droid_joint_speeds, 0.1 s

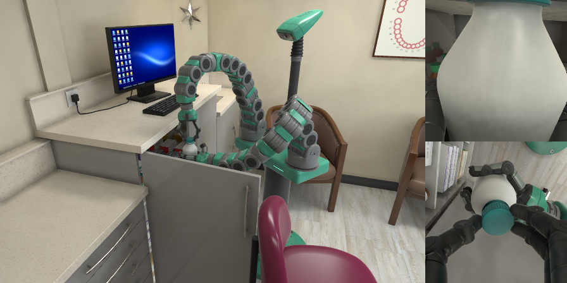R joints -13 11 -3 14 10 30 -135, 624 -10 1067, -1 9 -100, -87 49 5, 29, tips 0 -23 145, 12 23 147, -12 24 147. L joints -5 14 29 33 89 17 -97, 648 -44 973, 56 -83 0, -83 -56 0, 23, tips 0 27 143, 12 -13 144, -12 -13 144. Camera 1219 1160 1641, -48 -77 -41, -85 53 0

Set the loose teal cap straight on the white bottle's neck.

[0.03, 0.10, -0.12, -0.17, -0.08, 0.20, 0.19, 0.89, 0.000, 0.000, 0.000, 0.000, 0.000, 0.000, 0.000, 0.000, 0.000, 0.00, 0.00, 0.00, 0.00, 0.00, 0.00, 0.00, 0.94, 0.000, 0.000, 0.000, 0.000, 0.000, 0.000, 0.000, 0.000, 0.000]
